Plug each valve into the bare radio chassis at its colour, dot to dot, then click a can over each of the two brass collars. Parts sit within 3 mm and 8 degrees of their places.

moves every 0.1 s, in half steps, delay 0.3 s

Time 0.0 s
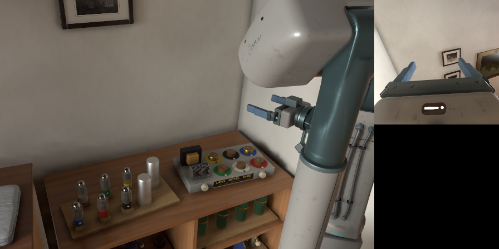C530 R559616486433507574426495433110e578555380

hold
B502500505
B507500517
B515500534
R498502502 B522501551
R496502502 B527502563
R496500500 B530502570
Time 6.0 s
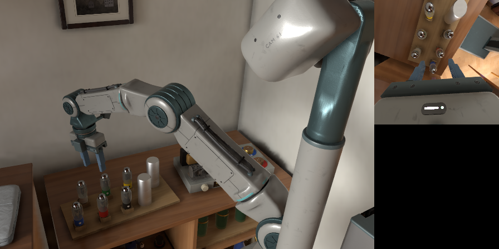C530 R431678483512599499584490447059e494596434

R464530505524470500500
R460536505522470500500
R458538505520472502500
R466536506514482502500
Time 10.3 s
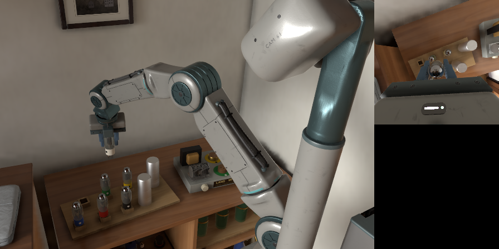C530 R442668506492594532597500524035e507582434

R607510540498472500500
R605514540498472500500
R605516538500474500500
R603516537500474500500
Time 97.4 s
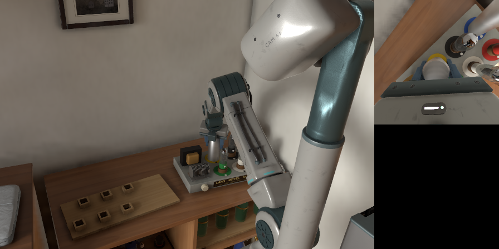C530 R537706564511593534595500469050e532602471

hold
R500496498
R498482496
R498458492
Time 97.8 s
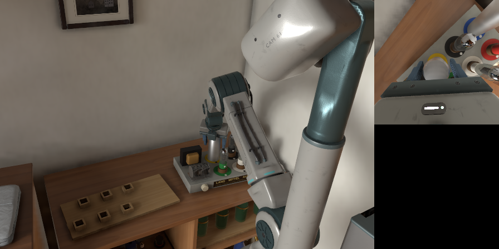C530 R537705564511593534595500469067e532602471

R496432486
R500414470500500500504
R503408452
R507412434500500500503
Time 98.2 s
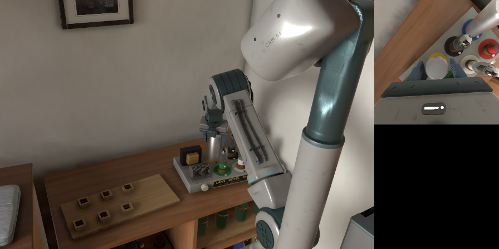C530 R537700563511593534595500469067e533599469

R509420422
R513428416
R513432418
R511442430
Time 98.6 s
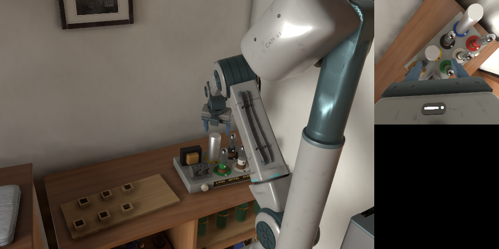C530 R538681552511593534595500469074e534584458

R507460452498500498500
R504480474
R502494490
hold
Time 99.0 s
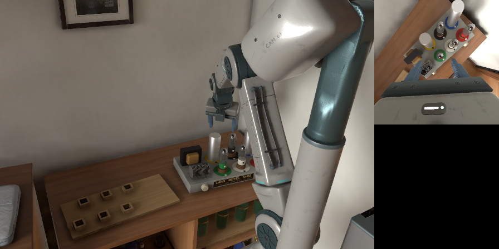C530 R540668536511593534595500469074e538570441

R500500500
hold
hold
hold
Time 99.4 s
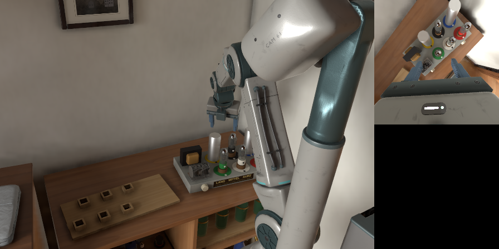C530 R540666534511593534595500469074e538568438

hold
hold
hold
hold
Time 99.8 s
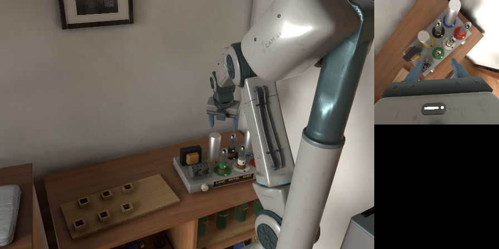C530 R540666534511593534595499469074e538568438

hold
hold
hold
hold
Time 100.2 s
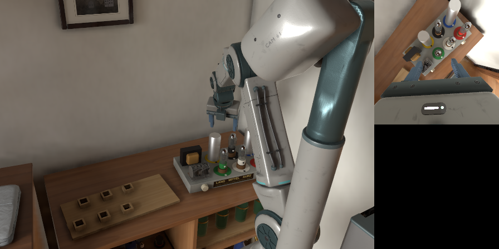C530 R540666534511593534595499469074e538568438

done
